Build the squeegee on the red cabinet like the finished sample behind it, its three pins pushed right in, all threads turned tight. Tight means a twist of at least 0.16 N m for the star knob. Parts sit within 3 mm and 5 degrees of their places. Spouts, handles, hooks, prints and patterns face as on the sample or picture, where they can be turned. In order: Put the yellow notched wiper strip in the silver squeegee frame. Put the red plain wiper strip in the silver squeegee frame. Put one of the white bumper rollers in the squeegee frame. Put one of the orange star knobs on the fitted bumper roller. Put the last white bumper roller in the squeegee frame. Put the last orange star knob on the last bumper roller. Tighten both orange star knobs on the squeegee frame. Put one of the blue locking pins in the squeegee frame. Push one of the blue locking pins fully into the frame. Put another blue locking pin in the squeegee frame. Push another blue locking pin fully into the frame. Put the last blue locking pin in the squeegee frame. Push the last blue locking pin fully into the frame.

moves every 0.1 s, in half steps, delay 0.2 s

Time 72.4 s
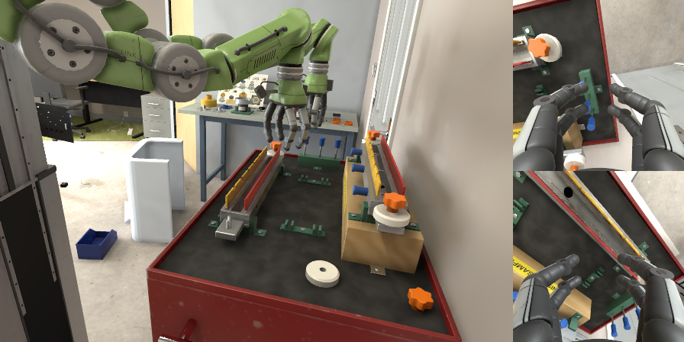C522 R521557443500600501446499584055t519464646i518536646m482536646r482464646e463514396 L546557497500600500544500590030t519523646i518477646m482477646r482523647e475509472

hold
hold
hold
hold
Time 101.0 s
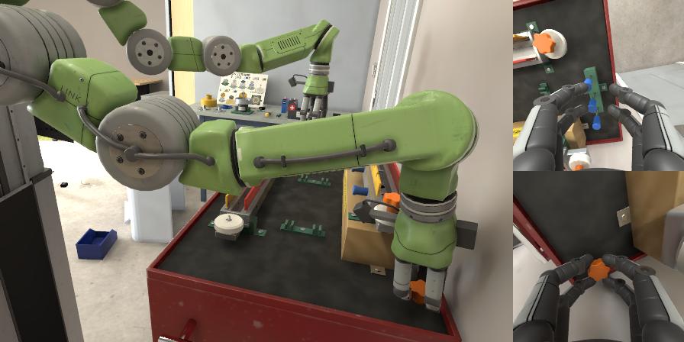C522 R565579342527595516551472581012t519485646i518513646m482513646r482489645e471529340 L546558496500600500544500590030t519523646i518477646m482477646r482523647e475510469

R463432497t500507497i500490496m500490496r500508497
R450450509500500503500m500490496r500509496
R431476527500502503500
R417496542498504504500
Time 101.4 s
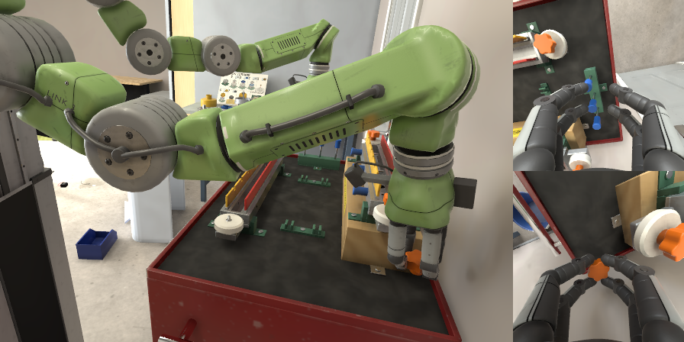C522 R559565341527595516551472581008t519487646i518511645m482511645r482490645e469529339 L546558496500600500544500590030t519523646i518477646m482477646r482523647e475510469

R402508553
R397508556498502504500
R393506557499504506500
R394500554
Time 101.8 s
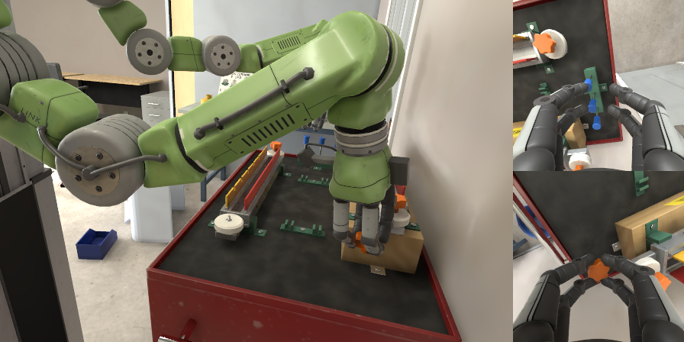C522 R542564349526595514553474580008t519488645i518511645m482511645r482490645e457537344 L546558496500600499544500590030t519523646i518477646m482477646r482523647e475510469

R400496549501502504500
R408498546500502503500
R417500545498504504500
R423502543
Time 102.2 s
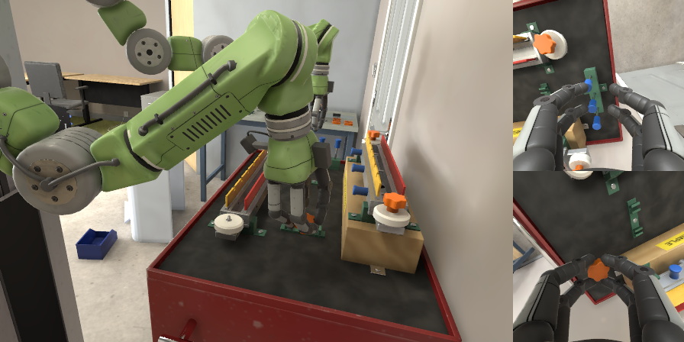C522 R521564360525596513556475579008t519488645i518511645m482511645r482490645e441543348 L546558496500600499544500590030t519523646i518477646m482477646r482523647e475510469

R429502541501502504500
R433504540501502504500
R438504537
R443506534500502503500
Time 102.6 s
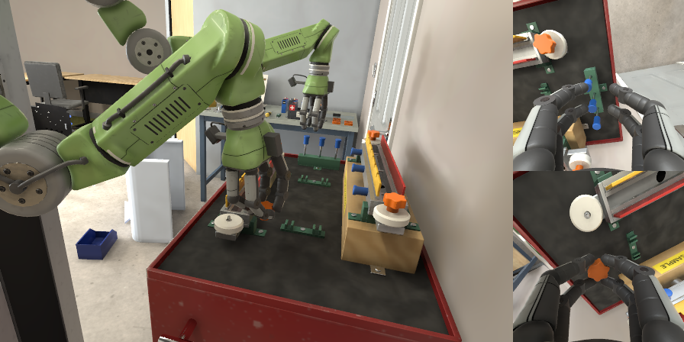C522 R506564369524596511558477578008t519488645i518511645m482511645r482490645e428546350 L546558496500600499544500590030t519523646i518477646m482477646r482523647e475510469

R454506525
R467508519
R477510512
R481510508
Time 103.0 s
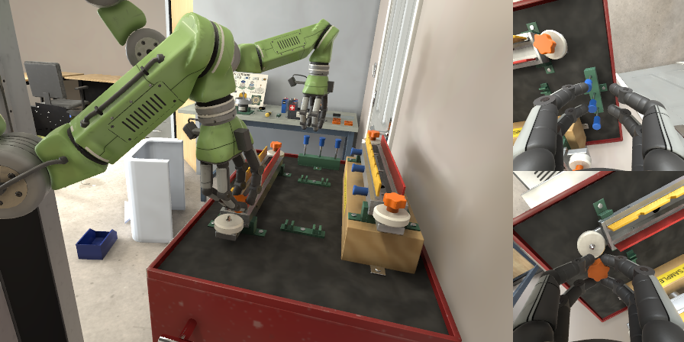C522 R496565376523597510559478578008t519488645i518511645m482511645r482490645e420547350 L546558496500600499544500590030t519523646i518477646m482477646r482523647e475510469

R486508505
R489508505
R491504504
R491502501
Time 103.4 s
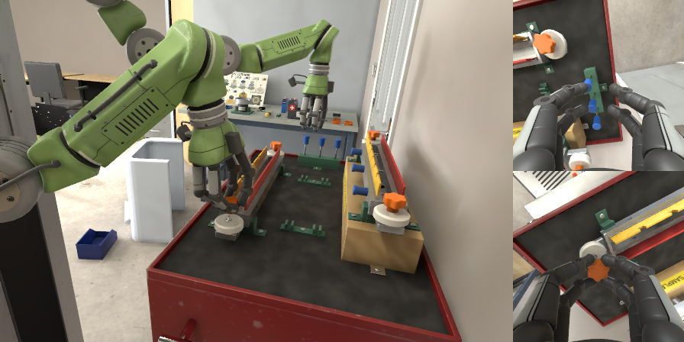C522 R493567378523597510559478578008t519488645i518511645m482511645r482490645e417548349 L546558496500600499544500590030t519523646i518477646m482477646r482523647e475510469

Re490478497
hold
hold
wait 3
R499500498
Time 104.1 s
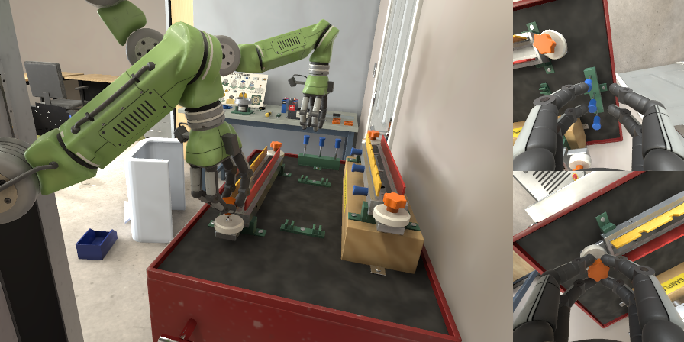C522 R492568378522597511559478578008t519488645i518511645m482511645r482490645e416549349 L546558496500600499544500590030t519523646i518477646m482477646r482523647e475510469

R499502498500500507500
R500502500501500512500
R502504499500500510500
R504508495500500503500
R502510496e499498498
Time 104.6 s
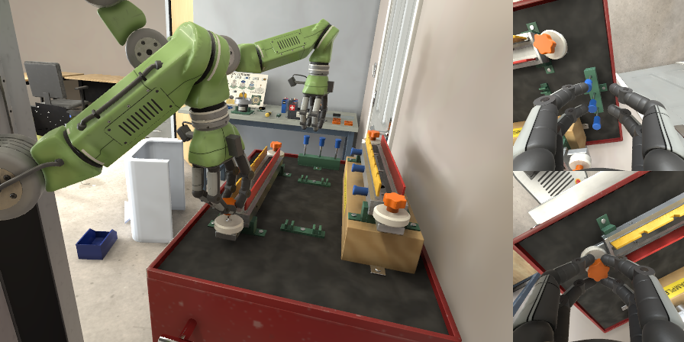C522 R492569379517598511560481578008t519488645i518511645m482511645r482490645e419547350 L546558496500600499544500590030t519523646i518477646m482477646r482523647e475510469

R499506498e496496498
R496506498
R496508498
R497506500
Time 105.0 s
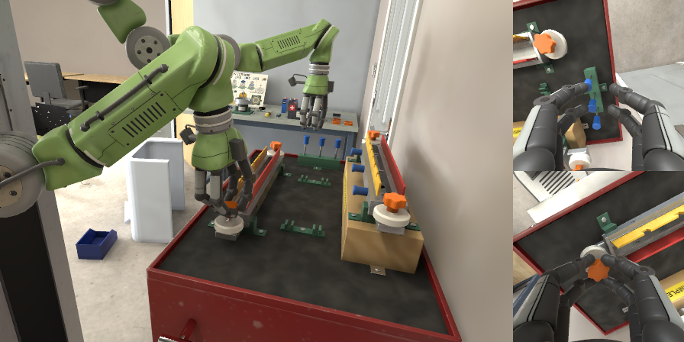C522 R492570378517598510560481578007t519488645i518511645m482511645r482490644e418546349 L546558496500600499544500590030t519523646i518477646m482477646r482523647e475509469

R499500498
hold
hold
hold
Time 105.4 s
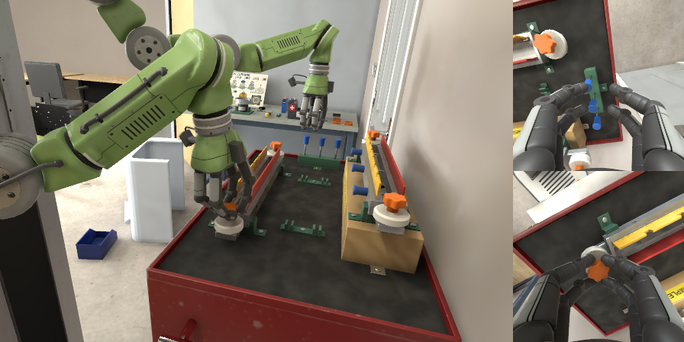C522 R492571378517598511560481578007t519488645i518511645m482510645r482490644e418547349 L546558496500600499544500590030t519523646i518477646m482477646r482523647e475509469

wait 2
R497500500500502500500
R497498500500516500500
R497500500500530500500e498498501
R497500500500538500500
R497498500500540500500
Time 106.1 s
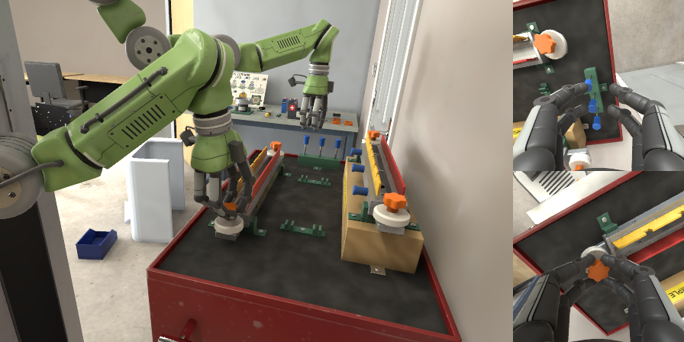C522 R492571378517598510563482575007t519488645i518511645m482511645r482490644e418547349 L546558496500600500544500590030t519523646i518477646m482477646r482523647e475509469

R497498500502540499500e500498503
R497500500500538497500
R496500501499538498500
R497498502500538500500e502492503 L496498498
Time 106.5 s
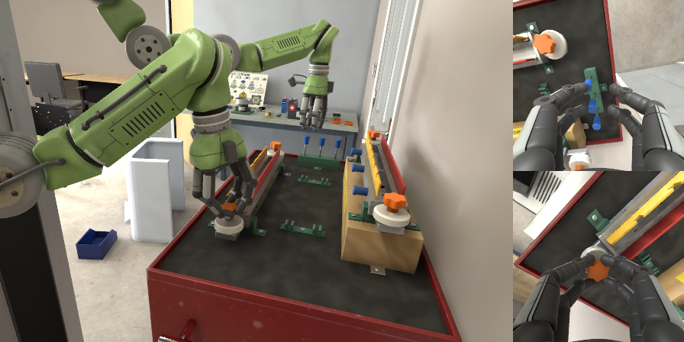C522 R492571378519598505582482555007t519488645i518511645m482510645r482490644e418547350 L546558496500600499544500590030t519523646i518477646m482477646r482523647e475509469

R498500501500540500500
R496500501500540500500
R497498502500540500500e505492504
R498500501502538499500
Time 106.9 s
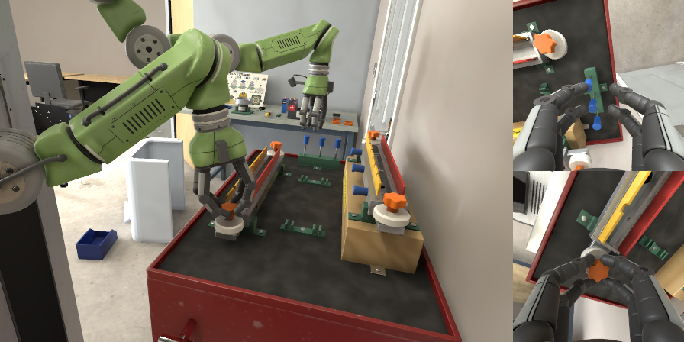C522 R492571378520598499593481531006t519488645i518511645m482510645r482490644e418545350 L546558496500600500544500590030t519523646i518477646m482477646r482523647e475509469

R497500502502538499500
R497498502500538500500r500507497
R498500501500540500500t499500500i500497499m500497499r500502499
R498500501500536500500t499493501i500506501m500506501r500493501
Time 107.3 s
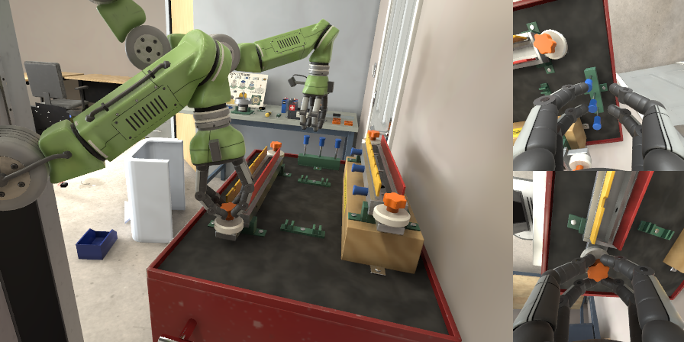C522 R492571378519598494598481504006t519488645i518511645m482511645r482490644e419544351 L546558496500600500544500590030t519523646i518477646m482477646r482523647e475509469

R497498502500524500500t499489502i500513502m500513502r500487502
Rt500488502i500514502m500513502r500486502
Rm500512501
Rt500497500i500504500m500506500r500496500
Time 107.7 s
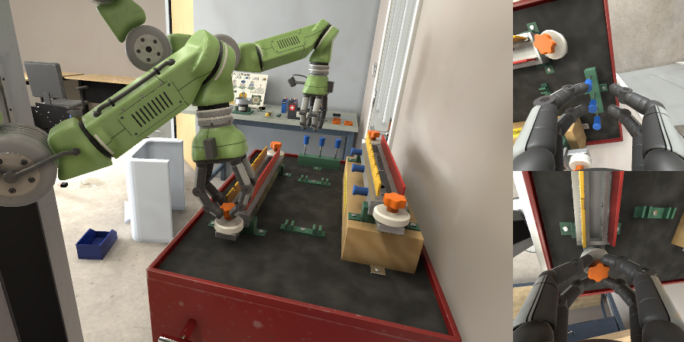C522 R492571379517598489596481480017t518483646i518515645m482515646r482485645e420544352 L546558496500600500544500590030t519523646i518477646m482477646r482523647e475509469

R498500497i500501500m500501500r500499500
Rt500501500
R498496497 L498498497500498500500
R498488497m500499500 L497498495500494500500
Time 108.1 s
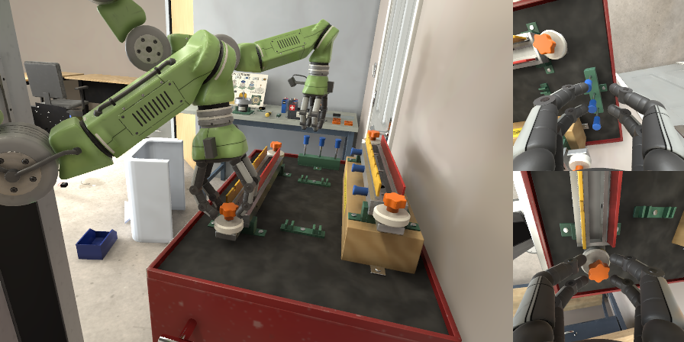C522 R492571379517598489596481480033t518476647i518524646m482525647r482476646e421544352 L546558496500600499544500590030t519523646i518477646m482477646r482523647e475509469

R499476496501496502500 L496498491500488500500
R501462492501492502500 L497498485500480500500
R506456484502484503500e504458499 L496496481500472500500
R509458479503476505500e505452497 L495496476500464500500
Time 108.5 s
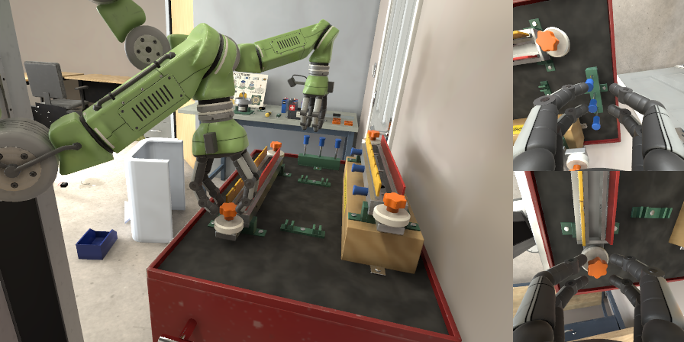C522 R492568378516598490597482481032t519476647i518524646m482524647r482476646e421542352 L546558495500600499538501592030t519523646i518477646m482477646r482523647e475509468

R515464470502470506500t500501500i500499500m500499500r500501500e507454495 L494498475502462499500
R518474463503468508500e511460495 L493498473501462502500
R521484458501466509500e514466495 L494498475500464500500
R525492455501464509500 L495498479500468500500
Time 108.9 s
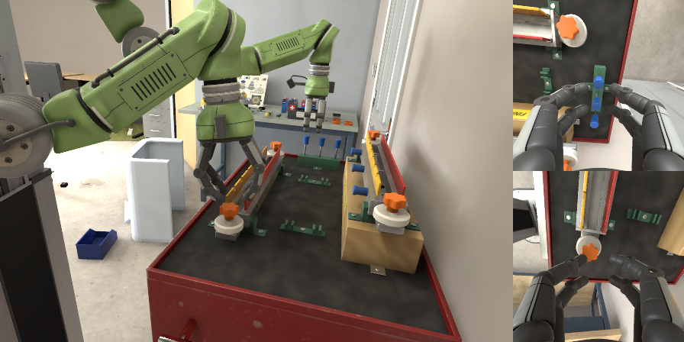C522 R495560374514599494599486498031t519477647i518524646m482524647r482476646e422533352 L546558491500600500514500599030t519523646i518477646m482477646r482523647e474512466

R525496455500464507500 L496500483500474500500
R525496455500464507500 L497498490500482500500
R525496455500464507500 L497498492500490500500
R526496454500464510500
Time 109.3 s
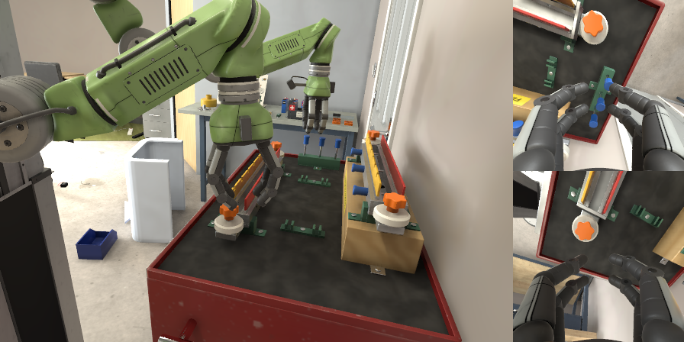C522 R500558365509600498597492523030t519477647i518523646m482523647r482476646e425527350 L545558487500600500493500600030t519523646i518477646m482477646r482523647e473514464

R525496455500466507500
R521496460500470507500
R515496470499476506500
R509496479500484503500e522498497
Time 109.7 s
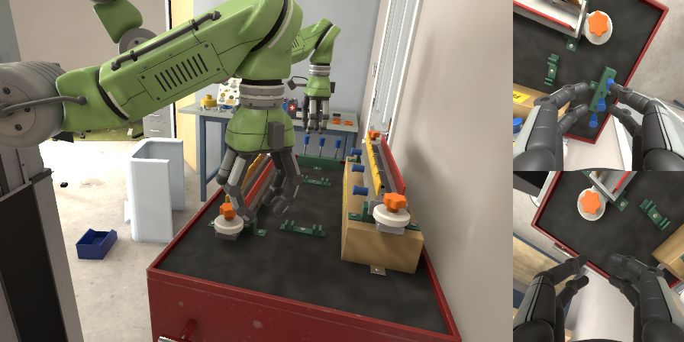C522 R506558356503600500589498546030t519477647i518523646m482523647r482476646e431522349 L545558486500600500490500600030t519523646i518477646m482477646r482523647e473514464

R503498488500492500500e513504498 Le503504500
Re509506499
hold
R497500500500500500500
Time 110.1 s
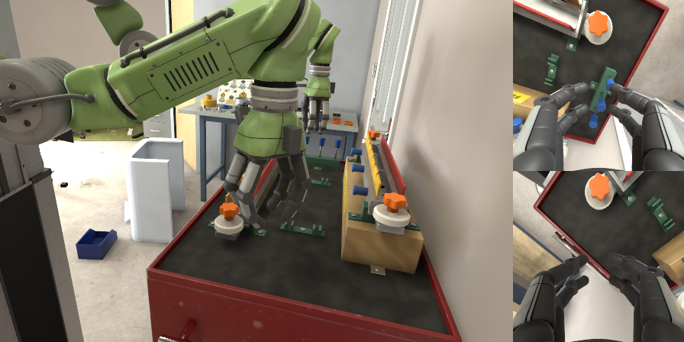C522 R508557353500600500583500555030t519477647i518523646m482523647r482477646e435521348 L545558486500600500490500600030t519523646i518477646m482477646r482523647e473515464

hold
hold
B499502500
B497510499
B494521497
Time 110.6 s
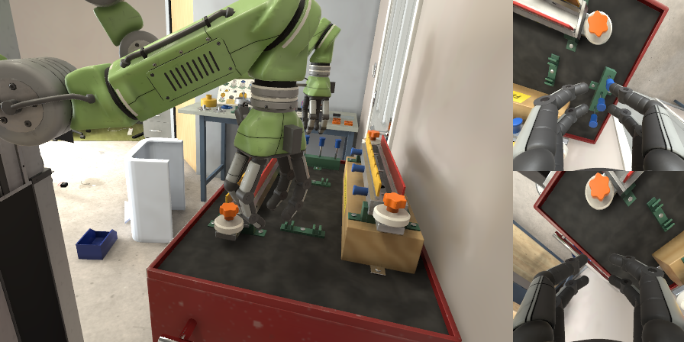C522 R508558353500600500583500555030t519477647i518523646m482523647r482477646e435521348 L545558486500600500490500600030t519523646i518477646m482477646r482523647e473515464

B491532495
B489541493
B486549493
B484555492
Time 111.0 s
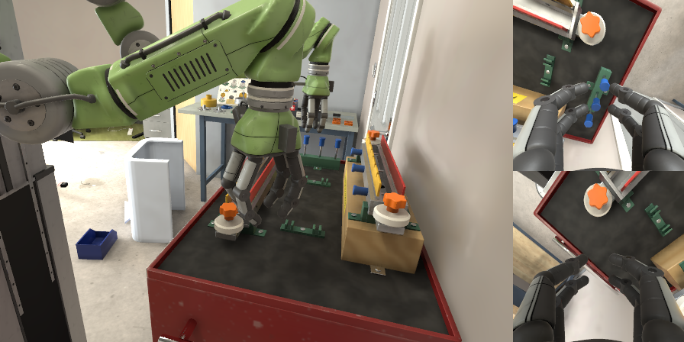C522 R506558357500600501584500555030t519477647i518523646m482523647r482476646e432521355 L544557491500600501491499600030t519523646i518477646m482477646r482523647e472515471

B483559491
B484560491
B484559491
B484556492
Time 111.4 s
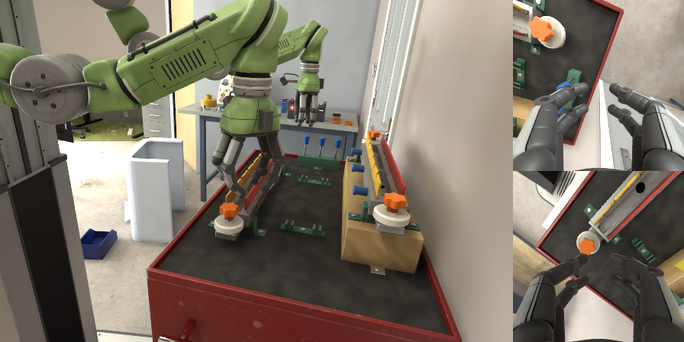C522 R499557379500600500585500553030t519477647i518523646m482523647r482476646e426521376 L541558511500600500493500600030t519523646i518477646m482477646r482523647e469515491

B486551492
B488544493
B490536495
B492526497
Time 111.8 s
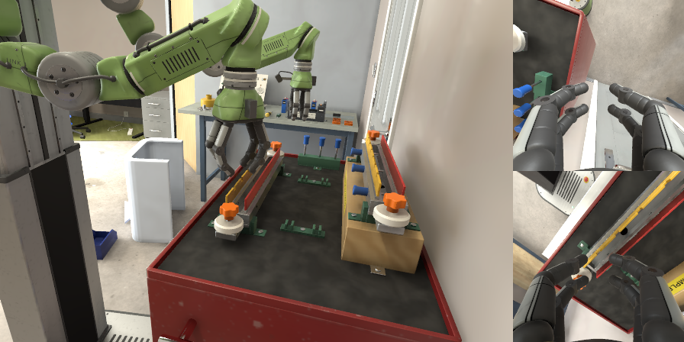C522 R494557400500600500586500551030t519477647i518523646m482523647r482476646e421521399 L538558531500600500496500600030t519523646i518477646m482477646r482523647e466515512

B496514498
hold
hold
hold
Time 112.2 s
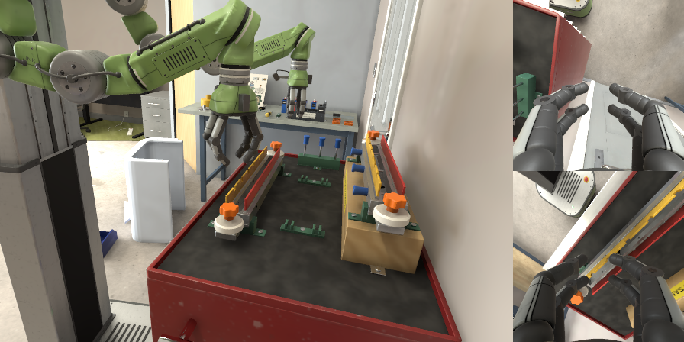C522 R491557411500600500587500550030t519477647i518523646m482523647r482476646e418521410 L537558542500600499497501600030t519523646i518477646m482477646r482523647e464515523

hold
hold
hold
hold
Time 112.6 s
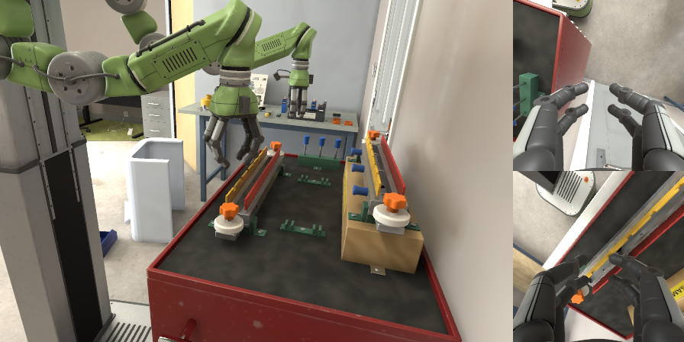C522 R491558409500600501587500549030t519477647i518523646m482523647r482476646e418521410 L538558539500600500497500600030t519523646i518477646m482477646r482523647e464515523

hold
hold
hold
R498500497500484500500 L496498491500496500500i500502500m500501500r500498499
